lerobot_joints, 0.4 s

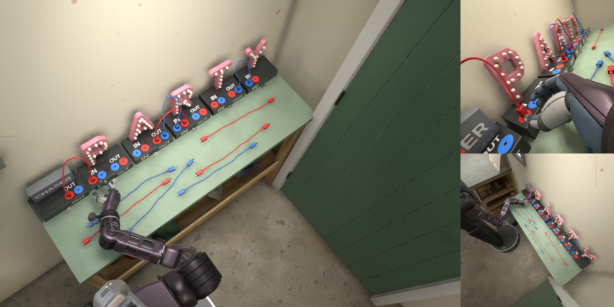R joints 10 9 -35 99 -54 -69 144, 543 -101 927, 90 19 -38, 22 -97 3, 23, tips 14 22 104, 21 58 105, 5 57 105, -9 35 51, -18 34 46. Torso joints 744. Base. Camera -17 -51 2285, 26 -34 -90, -62 -78 11
{"j1.pos": 9.7, "j2.pos": 8.5, "j3.pos": -34.9, "j4.pos": 98.9, "j5.pos": -53.9, "j6.pos": -68.8, "j7.pos": 144.1, "grip.pos": 28, "thumb_x.pos": 13.7, "thumb_y.pos": 22.4, "thumb_z.pos": 104.5, "index_x.pos": 20.8, "index_y.pos": 57.9, "index_z.pos": 105.3, "middle_x.pos": 5.5, "middle_y.pos": 57.5, "middle_z.pos": 105.4, "ring_x.pos": -8.5, "ring_y.pos": 34.5, "ring_z.pos": 51.1, "little_x.pos": -18.2, "little_y.pos": 33.6, "little_z.pos": 46.1, "t1.pos": 744.1, "forward.pos": 0.0, "left.pos": 0.0, "turn_left.pos": 0.0}

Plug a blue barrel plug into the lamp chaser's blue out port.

{"j1.pos": 5.8, "j2.pos": 18.2, "j3.pos": -36.3, "j4.pos": 115.2, "j5.pos": -36.0, "j6.pos": -69.1, "j7.pos": 125.3, "grip.pos": 27, "thumb_x.pos": 13.3, "thumb_y.pos": 22.0, "thumb_z.pos": 104.5, "index_x.pos": 20.4, "index_y.pos": 56.8, "index_z.pos": 105.6, "middle_x.pos": 5.5, "middle_y.pos": 56.9, "middle_z.pos": 105.3, "ring_x.pos": -8.6, "ring_y.pos": 32.3, "ring_z.pos": 53.3, "little_x.pos": -18.4, "little_y.pos": 33.9, "little_z.pos": 48.1, "t1.pos": 744.2, "forward.pos": 0.0, "left.pos": -0.2, "turn_left.pos": 0.0}
